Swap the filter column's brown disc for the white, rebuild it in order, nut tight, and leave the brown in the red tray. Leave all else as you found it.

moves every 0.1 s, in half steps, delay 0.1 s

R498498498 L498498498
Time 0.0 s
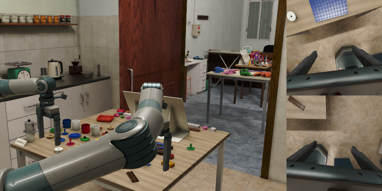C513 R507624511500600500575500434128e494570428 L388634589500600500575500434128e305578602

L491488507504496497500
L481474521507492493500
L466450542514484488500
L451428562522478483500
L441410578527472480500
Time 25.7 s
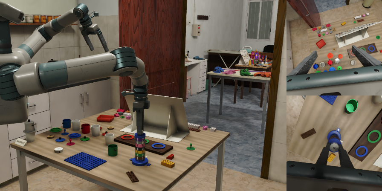C513 R494635625500600500501500600031e479535547 L428539732533587538576500435128e336515741

R499496496500344500500
R499496496500344500500
R499496496500344500500
R499494496500346500500e503520495
R499494496500346500500
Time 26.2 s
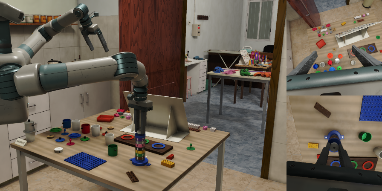C513 R494635625500600500414500551031e479539545 L428539732533587538576500435128e336514741

R500494498500346500500
R500494498500344500500
R500494498500344500500e502518500
R500494498500344500500
R499494496500346502500
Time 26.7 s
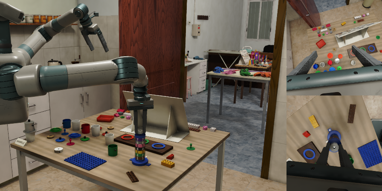C513 R494635625500600500412500452031e480543544 L428539732533587538576500435128e336514741

R499494496500346502500e502514498
R499494496500346502500
R499494496500344500500
R499494496500344500500
R500492498500344500500
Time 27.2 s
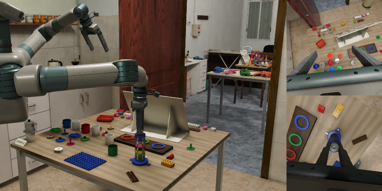C513 R494635625500600500497500400031e480545543 L428539732533587538576500435128e336514741

R500492498500344500500e500512502
R500492498500346500500e501508504
R500492498500346500500e499504506
R500492498500352500500
R500492498500390500500
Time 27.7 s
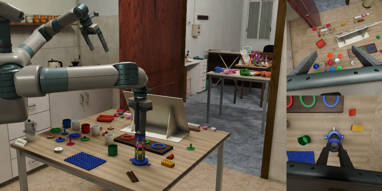C513 R494635625500600500584500446031e481547543 L428539732533587538576500435128e336515741

hold
R500492498500472500500
hold
hold
hold
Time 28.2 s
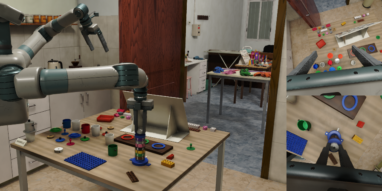C513 R494635625500600500596500472031e481548542 L428539732533587538576500435128e336515741

R500492498500546500513
R500492498500594500500
R497496496500632500500
R497502496500648502500e499494508
R497502496500652502500
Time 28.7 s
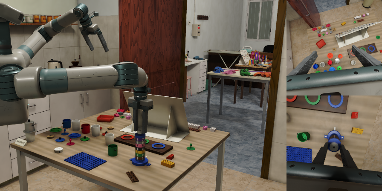C513 R494634625500600500566500425044e480547543 L428539732533587538576500435128e336515741

R498500498500654500500
R498498498500654500500
R498498498500654500500e498488510
R497498496500654500500
R499498496500656500500
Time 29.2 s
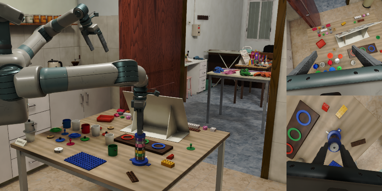C513 R494635625500600500470500405044e480544544 L428539732533587538576500435128e336515741

R499498496500656500500
R499498496500656500500e498486510
R498498498500654500500
R498498498500654500500
R498500498500654500500
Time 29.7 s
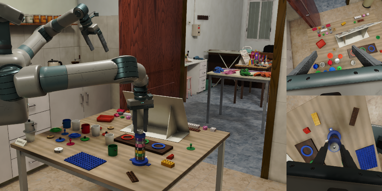C513 R494635625500600500402500478044e480541545 L428539732533587538576500435128e336515741

R498498498500656500500e496482511
R500498498500656500500
R499498496500656500500
R499500496500654500500
R499498496500654498500
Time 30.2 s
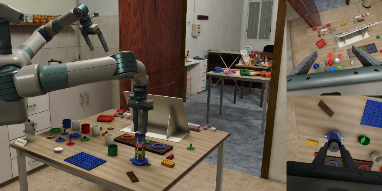C513 R494635625499600500432500573044e479537546 L428539732533587538576500435128e336515741

R499498496500654498500e494478515
R498498498500654500500
R498498498500656500500
R498498498500656500500
R497500496500656500500e491474522
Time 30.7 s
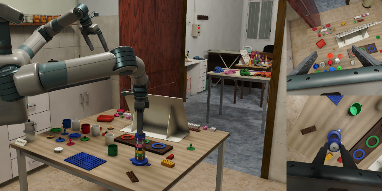C513 R494635625500600500529500596044e478533548 L428539732533587538576500435128e336515741

R499500496500654500500
R500498498500654500500
R500498498500648500500
R500498498500610500500
R499498496500558500460
